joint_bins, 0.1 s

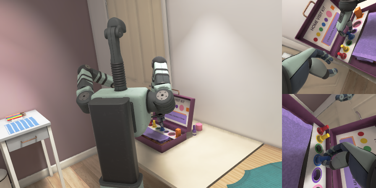R joints 124 -11 19 121 21 35 3, 463 -95 64, 7 -14 -99, 96 28 3, 9, tips 12 28 105, 21 50 106, 6 50 105, -8 36 47. L joints 121 29 39 103 14 -9 -71, 520 84 153, 1 0 -100, -51 86 -1, 24, tips 13 -21 104, 20 -58 105, 5 -58 105, -9 -34 56. Torso joints 755. Base. Camera -1027 -455 798, 91 30 -30, 27 -96 -11

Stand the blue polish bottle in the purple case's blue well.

128 128 128 128 128 128 128 0 127 123 129 129 131 129 128 130 129 128 128 128 128 128 128 128 128 128 128 77 128 128 128 128 128 128 128 128 128 128 128 128 128 128 128 128
